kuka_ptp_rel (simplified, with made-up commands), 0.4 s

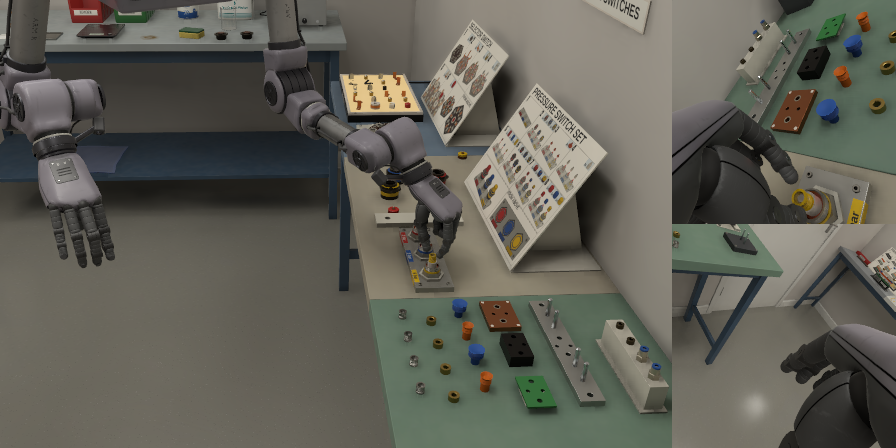R joints -22 12 135 6 -76 9, 350 -300 214, 0 0 -100, 100 0 0, 96, tips 15 -12 123, 26 105 124, 5 106 125, -16 106 122, -40 102 103. L joints 3 0 86 -13 -54 23, 498 304 75, 0 0 -100, -95 -32 0, 7, tips 15 -32 125, 22 -65 125, 5 -43 68, -12 -42 60, -27 -39 55. Torso joints 694. Base. Camera 1361 -521 781, -72 49 -49, 56 83 1

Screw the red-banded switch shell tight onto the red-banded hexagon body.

R: PTP_REL {A1 0.03, A2 0.23, A3 -0.01, A4 0.09, A5 0.01, A6 0.15}
L: PTP_REL {A1 -2.44, A2 1.89, A3 5.90, A4 2.38, A5 -3.38, A6 -0.81}
L: GRIP(12.2)
L: SET_thumb({thumb_x 0.0, thumb_y 0.6, thumb_z -1.0})
L: SET_index({index_x 0.4, index_y 1.6, index_z 0.0})
L: SET_middle({middle_x 0.0, middle_y 0.0, middle_z 3.8})
L: SET_ring({ring_x 0.0, ring_y 0.6, ring_z 3.3})
L: SET_little({little_x -0.2, little_y 0.6, little_z 3.5})
